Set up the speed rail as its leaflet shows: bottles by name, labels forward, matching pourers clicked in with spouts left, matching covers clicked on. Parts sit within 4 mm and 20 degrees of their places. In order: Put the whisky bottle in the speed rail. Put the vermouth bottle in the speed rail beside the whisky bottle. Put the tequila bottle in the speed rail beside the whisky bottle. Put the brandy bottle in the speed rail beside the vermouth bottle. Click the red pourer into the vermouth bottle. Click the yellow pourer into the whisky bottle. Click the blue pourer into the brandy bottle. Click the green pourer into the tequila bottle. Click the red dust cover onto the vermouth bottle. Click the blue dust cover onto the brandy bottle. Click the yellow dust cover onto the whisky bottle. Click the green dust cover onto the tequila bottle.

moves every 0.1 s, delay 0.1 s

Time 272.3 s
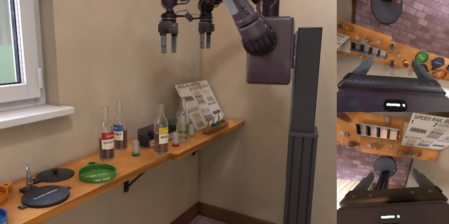C511 R548505699500600500536500593110e624434716 L500509623500600500464500407110e542435558

R503495510500502502500
R505494514500502503500e509500501
R506494517499503504500e513501502
R507493520499503504500e515503503
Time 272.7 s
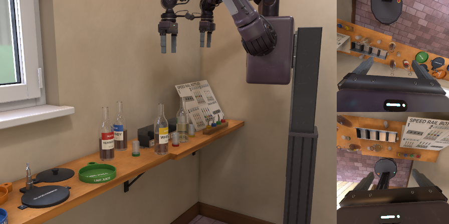C511 R550503705495600499539503592110e630435717 L500509624500600500464500407110e542435558

R508493524499503505500e517505504
R509493527499504506500e520507504
R511494528498504506500e521508505
R514495529498504506500e522510506
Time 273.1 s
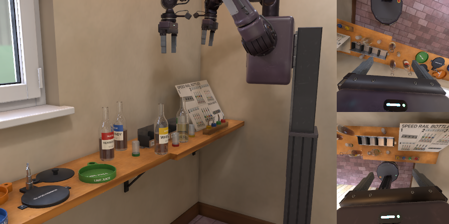C511 R553500717487599497544509589110e639438719 L500509624500600500464500407110e542435558

R515497529498504507500e524513507
R516499529497503507500e524516508
R517502528496502507500e524518508 L501499499
R517506527496502507500e524521509
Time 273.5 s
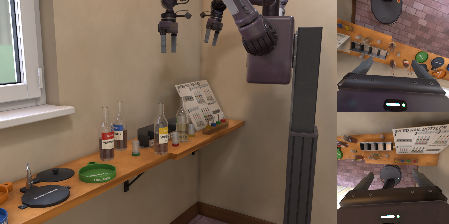C511 R560500730476597492546519587110e651446723 L500509624500600500464500407110e542435558

R517510524495501507500e522525510
R515514521495500508500e521528511
R513518518495499508500
R510522513494497507500
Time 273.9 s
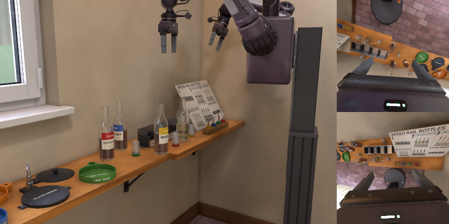C511 R566507741464592484543532584110e662459728 L500509624500600500464500407110e541435558

R506525508494495507500
R501527502495493507500e504535514
R496529497495492506500e499537516
R492530492495490506500e495536516
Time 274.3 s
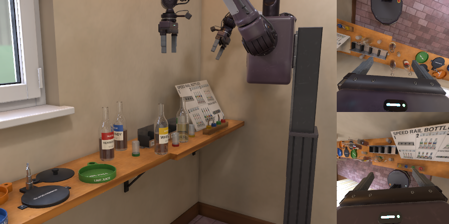C511 R566519743457586471531544585110e665474733 L501509624500600500464500407110e542435558

R488530487496488506500e491532515
R484528482497486506500e485532516
R482527478498485506500e481530515
R480525475500484505500e477525515
